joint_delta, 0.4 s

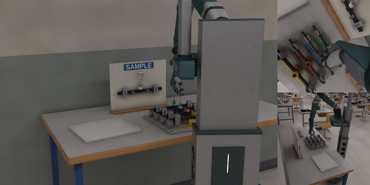R joints -20 46 120 14 -17, 392 128 150, -48 -37 -80, 63 49 -61, 0, tips 14 44 122, 21 50 125, 4 51 123. Torso joints 817. Base. Camera -1447 354 593, 97 1 -23, 0 -100 -1

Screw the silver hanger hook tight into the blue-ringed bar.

R528496520482894501t504515494i498488495m500498499 B500500500
